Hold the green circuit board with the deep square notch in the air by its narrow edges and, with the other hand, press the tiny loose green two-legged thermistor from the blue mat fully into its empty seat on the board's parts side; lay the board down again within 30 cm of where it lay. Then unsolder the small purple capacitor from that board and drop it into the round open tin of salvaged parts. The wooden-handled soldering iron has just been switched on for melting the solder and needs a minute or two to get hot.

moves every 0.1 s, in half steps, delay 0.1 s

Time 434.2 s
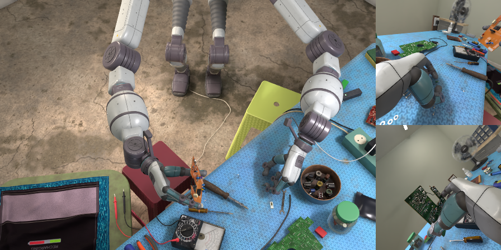C556 R508808401598507482484479403069t521495654i521619655m508549633e435822547 L565845427432573497495500600012t524464633i526418635m509446592e636825562

hold
hold
L501502494500496500500
L502506488500492500500
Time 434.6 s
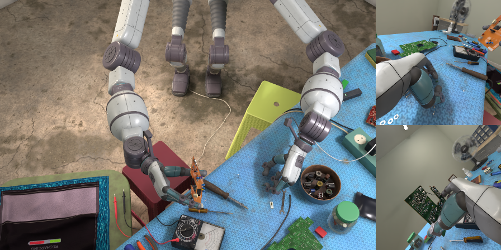C556 R508808401598507482484479403069t521495654i521619655m508549633e435822547 L565845426432573496494500600012t524464633i526418635m509446592e636825562

L502508488500492500500
L502506490
L501504496500498500500e500494498
hold
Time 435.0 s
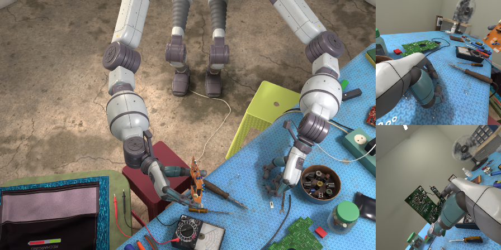C556 R508808401598507482484479403069t521495654i521619655m508549633e435822547 L565846424432573494490500600012t524464633i526418635m509446592e635825562

hold
hold
L500500498t500498500i500501500
L499500496500504500500t500499500
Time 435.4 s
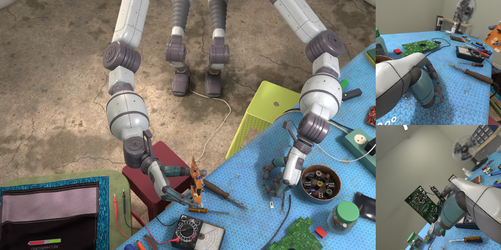C556 R508808401598507482484479403069t521495654i521619655m508549633e435822547 L565847424432573493490500599012t524464633i526418635m509446592e635825562

L497502495500508500500t500497499i500502499m500500499
L495504495500508500500t499500500i500501500m500500501
L497506495500506500500t500501500
L498506498t500499500i500502500m500500499
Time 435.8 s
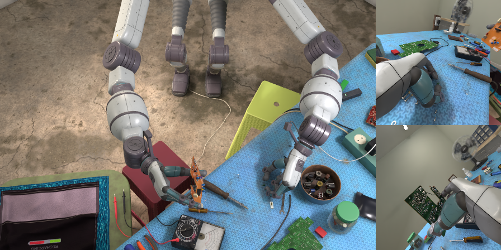C556 R508808401598507482484479403069t521495654i521619655m508549633e435822547 L564847423432573497495500600010t524463633i526420635m509446593e633825560

L500508500t500498499i500503499m500501496
L500508500t500500501i500501500m500500501
L500510500t500501500m500500502
L500500500t499498500i500501500m500499500
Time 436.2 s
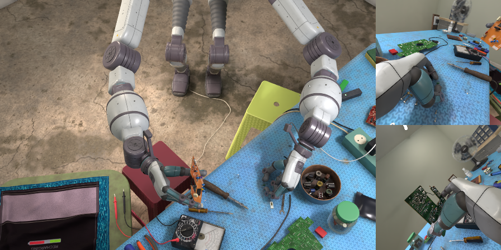C556 R508808401598507482484479403069t521495654i521619655m508549633e435822547 L565848423432573497495500600008t525462633i526422635m509446592e632825560

Lt499497499i500502499m500501496
Li500503499m500501496
L500500500m500500496
Lt500499500m500500496
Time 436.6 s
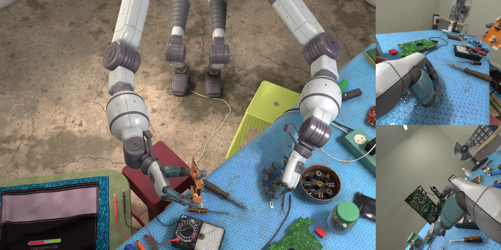C556 R508808401598507482484479403069t521495654i521619655m508549633e435822547 L564848423432573497495500600004t524460632i527424634m509447589e633825560

Lt500499500i500501500m500500496
Lt500499502i500501502m500500506
L500500498500502500500t500497501i500503501
Lt499496501i500504501
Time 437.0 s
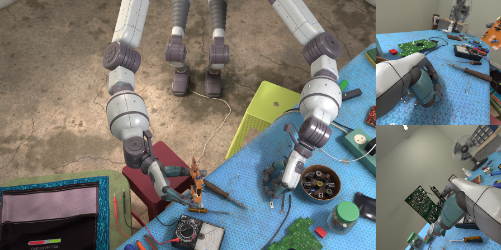C556 R508808401598507482484479403069t521495654i521619655m508549633e435822547 L565848423432573497495500600002t525459633i527425635m509447589e632825560

Lt500496500i501505500
L500502500t500496500i501505500
Lt500497500i501505500
Lt499497500i500505500
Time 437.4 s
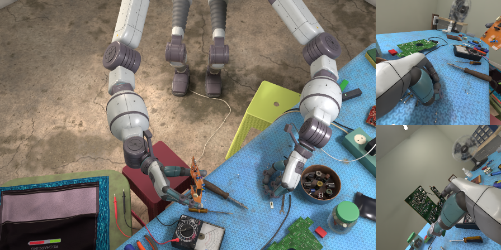C556 R508808401598507482484479403069t521495654i521619655m508549633e435822547 L565848423432573498496500600000t525454633i528431635m509446593e632825559

Lt499497500
Lt499500499i500500499
Lt500498498i500502498m500500498
Lm500501496
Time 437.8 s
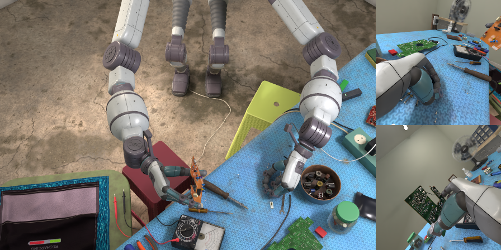C556 R508808401598507482484479403069t521495654i521619655m508549633e435822547 L565848423432573498496500600000t525453633i528433635m509446593e632825559

hold
Lt500499500i500501500m500500496
L500500500500500502500
L500500500499500504500m500499497
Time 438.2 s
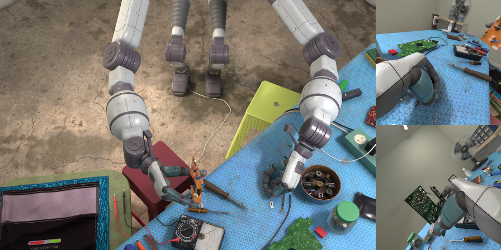C556 R508808401598507482484479403069t521495654i521619655m508549633e435822547 L565848423432573497496500600000t525453633i528434635m509446588e632825560

L500498500499500504500i500502499
L498498500499500504500
L496496499499500506500
L496496499499500506500
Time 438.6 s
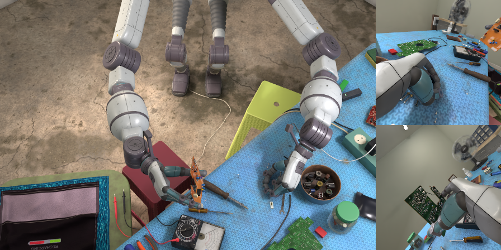C556 R508808401598507482484479403069t521495654i521619655m508549633e435822547 L564848423430571497496500600000t525453633i528434635m509446585e632826560

L498498500499500504500
L498500500501500504500
L496500499501500506500
L496500499
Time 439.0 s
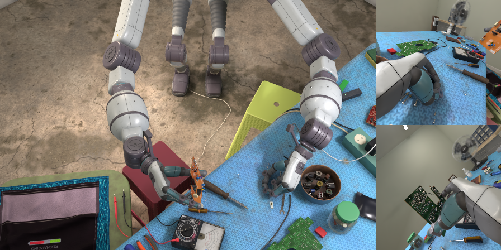C556 R508808401598507482484479403069t521495654i521619655m508549633e435822547 L564847423427568497496500600000t525453633i528434635m509446585e631827560

R502500502 L496500501499500504500
R507502505500498500500 L496498501
R510504510502496500500 L496496499
R516506513502494498500 L498494500
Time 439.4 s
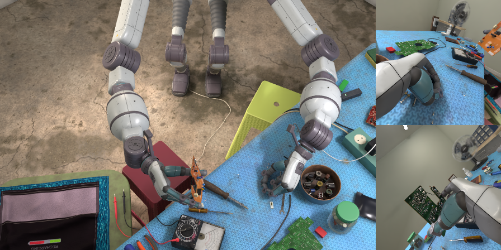C556 R509808402598507483485480403069t521495654i521619655m508549633e435822547 L563847423425567497496500600000t525453633i528434635m509446585e631828560

R519508518502492498500 L500490500
R526512523502490498500 L502486500
R530514528502490498500 L500480500
R535516531502488498500 L500472500
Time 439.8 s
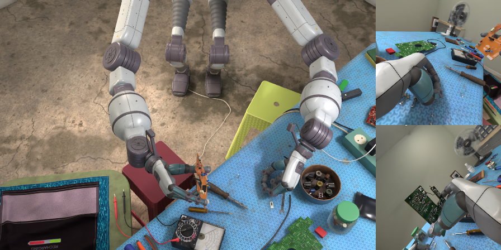C556 R513810406599506489491481402069t521495654i521619655m508549633e435825548 L563844423425567497496500600000t525453633i528434635m509446585e631827560

R539514533504486499500 L500460502500500498500
R542514536504486499500 L497448506501498496500
R540516536504486499500 L492438513499496492500
R538516535504486499500 L488432522500492488500e528458503
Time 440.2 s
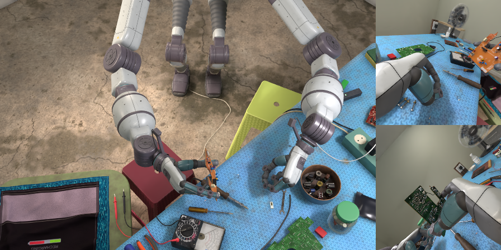C556 R522814414600505499499484401069t521495654i521619655m508549633e435829549 L562835423427568496495500600000t525453633i528434635m509446585e634822559

R537514533502486498500 L485428528501490484500
R533512530502488498500e504506501 L482430533504490480500
R530512526502488498500e502504500 L480438531503490482500
R523510520502490498500e504504501 L483446525503490484500t500498499
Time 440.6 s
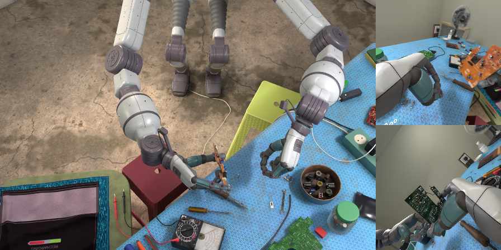C556 R529816421600504508509487401069t521495654i521619655m508549633e436830550 L559821429436576492488500599000t525453633i528434635m509446585e639813559

R518508513502494498500 L488458520502492488500m500500499
R514504511502496498500 L491466517502496490500
R512504510502496500500 L492476513501498492500m500500498
R511504508502496500500 L494480509501498494500m500500499
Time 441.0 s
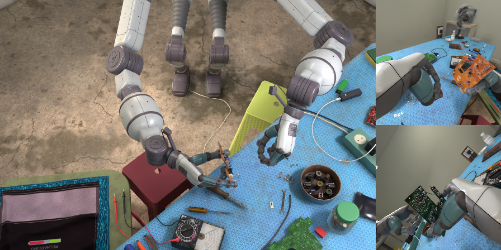C556 R533818425599502513513488402069t521495654i521619655m508549633e437831550 L557813434443582490483500598000t524453633i528434635m509446585e639808558

R505502505 L495486505501498496500
R504502503 Lm500500501
hold
R500500500
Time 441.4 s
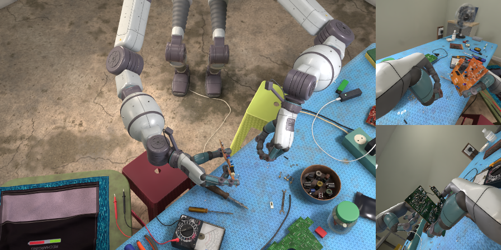C556 R534818426599503514514489402069t521495654i521619655m508549633e437832550 L556810435445583490481500598000t524453633i528434635m509446584e639807558

hold
hold
hold
L477512490498498498500
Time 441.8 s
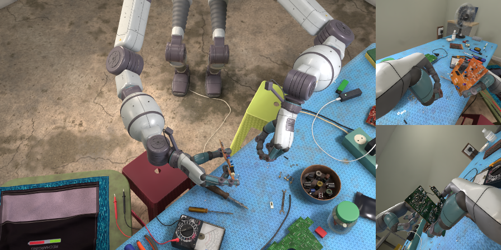C556 R534818426599503514514489402069t521495654i521619655m508549633e437832550 L556810435445583490482500598000t524453633i528434635m509446585e639807558

L455524482494496497500
L441530477495494495500e465508478
R500502500 L447526478495494495500e467506478
R500498500 L456518484e471506483
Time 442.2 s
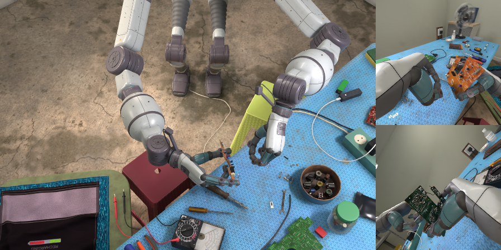C556 R534818426599502514514489402069t521495654i521619655m508549633e437832550 L546815430448584485478504598000t524453633i528434635m509446585e632808553

L465518490496498497500
L475510491
L478510496
L484506497
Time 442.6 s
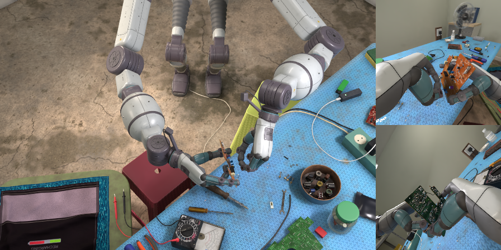C556 R534818426599503514514489402069t521495654i521619655m508549633e437831550 L540818428449584484477505597000t524453633i528434635m509446585e628810551

L490506498
L492504499
L494502501
L496500501
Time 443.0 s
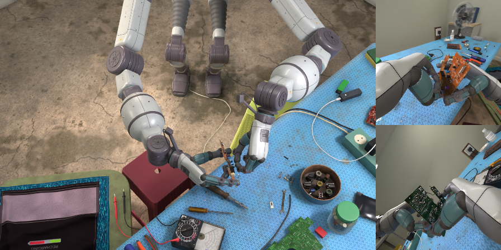C556 R534818426599503514514489402069t521495654i521619655m508549633e437831550 L538819428449584484477505597000t524453633i528434635m509446585e627811550

L498500500
hold
hold
hold
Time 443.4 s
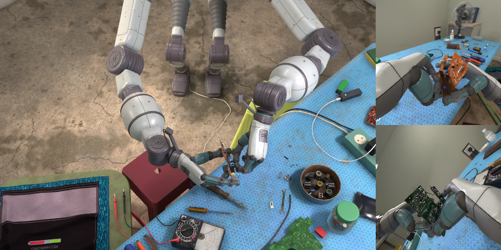C556 R534818426599503514514489402069t521495654i521619655m508549633e437831550 L537819428449584484477505597000t524453633i528434635m509446585e626811550

L498502500503504507500
L496506499506510511500
L496506497504510509500
L496504497503506507500
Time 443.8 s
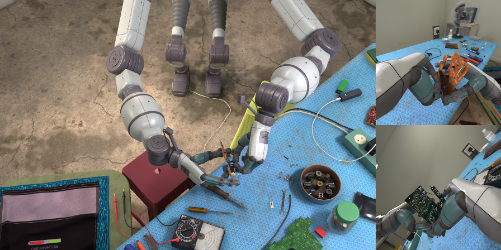C556 R534818426599503514514489402069t521495654i521619655m508549633e437831550 L537820428444582488481502598000t524453633i528434635m509446585e626812550

hold
L498502500
hold
L498502500
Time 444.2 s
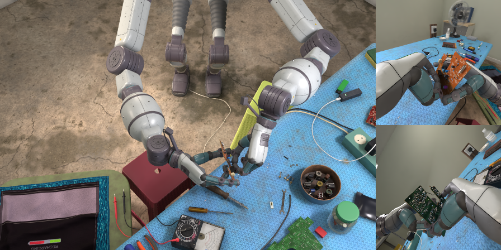C556 R534818426599503514514489402069t521495654i521619655m508549633e437831550 L536820428443581490483501599000t524453633i528434635m509446585e626812550

hold
hold
hold
hold
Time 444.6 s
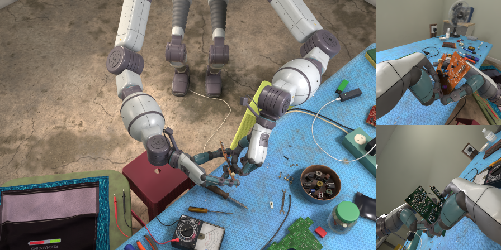C556 R534818426599503514514489402069t521495654i521619655m508549633e437831550 L536821428443581490483501599000t524453633i528434635m509446585e626812550

L498502500
hold
hold
hold
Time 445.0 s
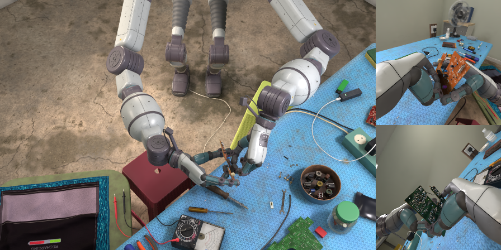C556 R534818426599503514514489402069t521495654i521619655m508549633e437831550 L535821428443581490483501599000t524453633i528434635m509446585e625812550

hold
hold
hold
hold
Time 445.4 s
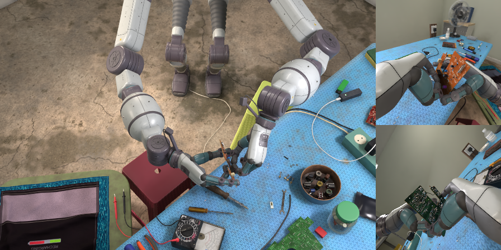C556 R534818426599503514514489402069t521495654i521619655m508549633e437831550 L535821428443581489483501599000t524453633i528434635m509446585e625812550

hold
hold
L498500498
hold
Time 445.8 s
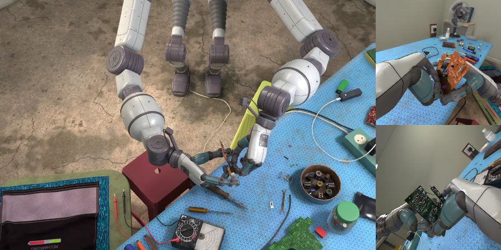C556 R534818426599503514514489402069t521495654i521619655m508549633e437831550 L535821428443581489483501599000t524453633i528434635m509446585e625812550

L498500500
Lm500500501
L498500500
hold
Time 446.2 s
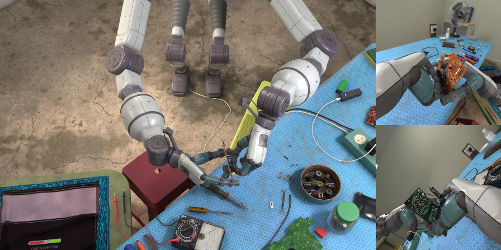C556 R534818426599503514514489402069t520495654i521619655m508549633e437831550 L535821427443581489483501599000t524453633i528434635m509446585e625812550

hold
hold
hold
hold
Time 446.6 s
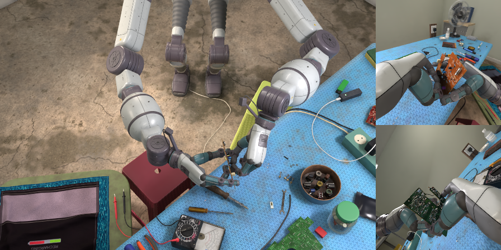C556 R534818426599503514514489402069t520495654i521619655m508549633e437831550 L535821427443581489483501599000t524453633i528434635m509446585e625812550

hold
L500502500499500504500
L500504500498500510500
L502504500498502512500
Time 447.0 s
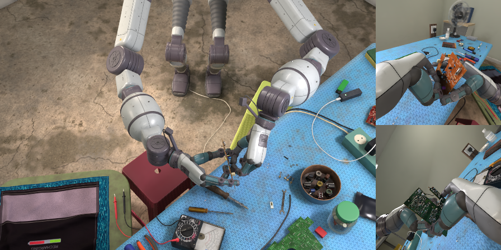C556 R534818426599503514514489402069t520495654i521619655m508549633e437831550 L535821427441580489483501599000t524453633i528434635m509446585e626814551

L502504500496502511500
hold
L498502500
hold
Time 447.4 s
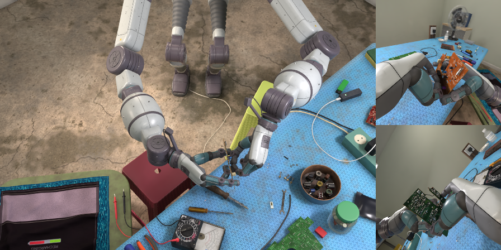C556 R534819426599503514514489402069t519495654i521619655m508549633e437831550 L535821427436576488484502599000t524453633i528434635m509446585e627816552

hold
hold
L500502500500500502500
L498502500499500504500
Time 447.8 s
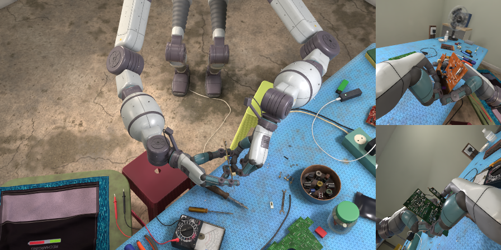C556 R534818426599503514514489402069t519495654i521619655m508549633e437831550 L535821427436576488484502599000t524453633i528434635m509446585e627816552

L498502500497500506500
L496502499e506502503
L496502501497500504500
hold
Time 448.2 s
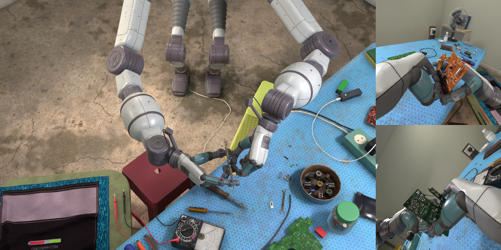C556 R534819426599503514514489402069t519495654i521619655m508549633e437832550 L535821427434574487483503599000t524453633i528434635m509446585e628817553

Lm500500499
Li500502499
R502500500 Lm500500498
R502500500500500500500
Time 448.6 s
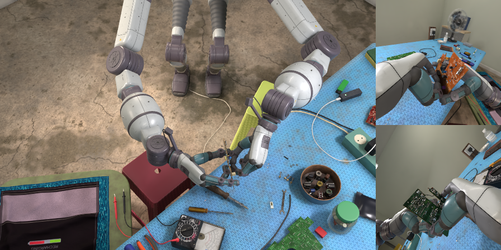C556 R534818426599503514514489402069t518495654i521619655m508549633e437832550 L534821427433573487484503599000t524453632i528434635m509446585e628817553

hold
hold
L500500500
L502500500498500500500
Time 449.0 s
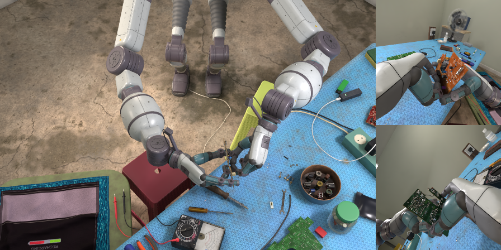C556 R534819426599503514515488402069t518495654i521619655m508549633e437832550 L534821427433573487484503599000t524453632i528434635m509446583e628817553

L502500498496502499500
L502500498494502499500
hold
hold
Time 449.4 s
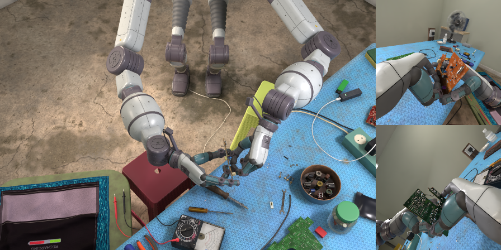C556 R534819426599503514514488402069t518495654i521619655m508549633e437832550 L535821427433573485485506599000t524453633i528434635m509446583e628818554

Lt500498500
hold
hold
L498500500498498502500
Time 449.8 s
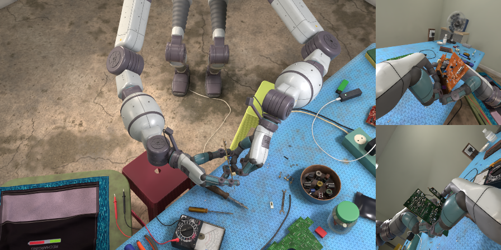C556 R534819426599503514514488402069t518495654i521619655m508549633e437832550 L535821427433573485485506599000t524453633i528434635m509446583e628818554

hold
L496500501500498502500
L496500501500496502500
L494502501
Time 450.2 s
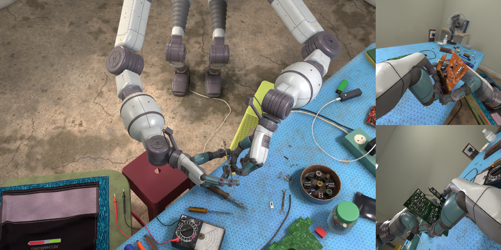C556 R534819426599503514514488402069t519495654i521619655m508549633e437832550 L535821427433572483482506598000t524453633i528434635m509446583e629819554

L494502501498498502500
hold
hold
hold
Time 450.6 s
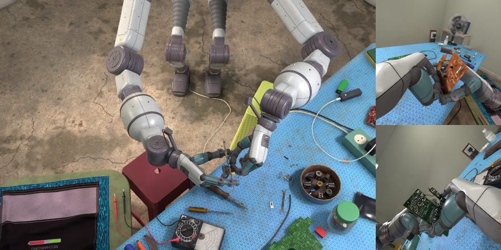C556 R534819426599503514515488402069t518495654i521619655m508549633e437831550 L534821427432571482481507598000t524453633i528434635m509446583e629819555

hold
hold
L498502500501500506500
L498502500500500512500
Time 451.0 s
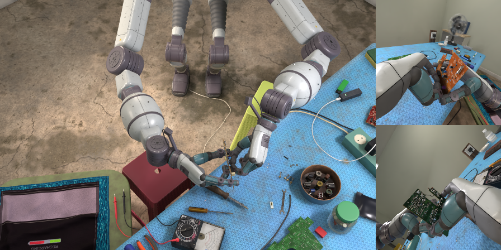C556 R534819426599503514515488402069t518495654i521619655m508549633e437831550 L534821427432571482481507598000t524453633i528434635m509446583e629820555

L500502500499500516500
L500502500499502516500
L502502500499502516500
L502502500500502514500
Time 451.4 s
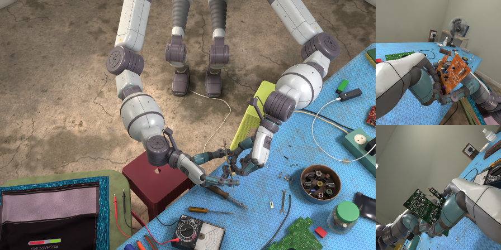C556 R534819426599503514515488402069t518495654i521619655m508549633e437831550 L534821427424563483482505598000t524453633i528434635m509446583e630823557

L502502500500500510500
L504500501t501498499
Lt501499499
L502498498m500500501
